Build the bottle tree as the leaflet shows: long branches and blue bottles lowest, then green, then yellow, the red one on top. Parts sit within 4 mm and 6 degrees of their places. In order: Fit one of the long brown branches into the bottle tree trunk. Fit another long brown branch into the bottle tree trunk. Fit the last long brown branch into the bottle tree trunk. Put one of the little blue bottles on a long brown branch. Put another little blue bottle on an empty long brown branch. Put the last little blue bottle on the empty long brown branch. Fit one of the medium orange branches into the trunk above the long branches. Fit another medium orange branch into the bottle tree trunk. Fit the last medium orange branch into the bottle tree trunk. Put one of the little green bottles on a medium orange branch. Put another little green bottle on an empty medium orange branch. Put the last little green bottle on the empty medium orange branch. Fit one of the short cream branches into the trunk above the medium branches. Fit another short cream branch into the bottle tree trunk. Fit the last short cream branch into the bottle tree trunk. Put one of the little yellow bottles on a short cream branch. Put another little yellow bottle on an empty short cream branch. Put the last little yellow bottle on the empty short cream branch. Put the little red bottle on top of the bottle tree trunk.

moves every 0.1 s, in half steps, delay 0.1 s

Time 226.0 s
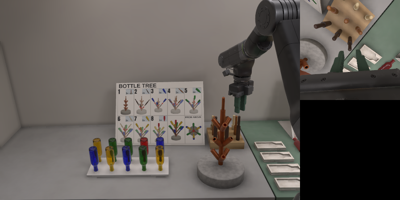C522 R592635539500600500579500561027e590527460

hold
R499496496
R498494494
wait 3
R502520499
R502542499502498499500
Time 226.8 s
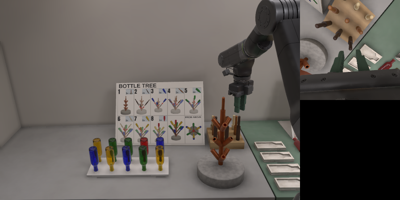C522 R591634538500600500579500561027e589526460

R502556499
R500556497
R500554497
R500546497
R500526497
